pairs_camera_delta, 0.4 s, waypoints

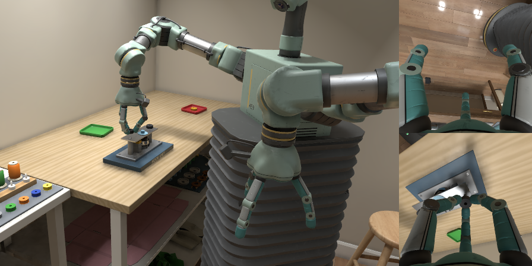R -235 -14 1221, -7 93 35, -97 1 -23, 18, tips 0 -17 146, 15 9 146, -14 9 146. L 129 154 694, -6 93 35, -29 -36 89, 142, tips 0 82 147, 71 -41 147, -71 -41 147. Base. Camera 555, 6 -93 -35

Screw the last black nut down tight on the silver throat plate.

R: position x=+1 y=+6 z=+2 rotation rx=+0.4 ry=-3.3 rz=-1.4 grip=-15 thumb thumb_x=+0 thumb_y=+12 thumb_z=-5 index index_x=-14 index_y=-8 index_z=-8 middle middle_x=+13 middle_y=-10 middle_z=-8 | L: position x=+0 y=+0 z=+0 | base forward=+0 left=+0 turn_left=+0.0
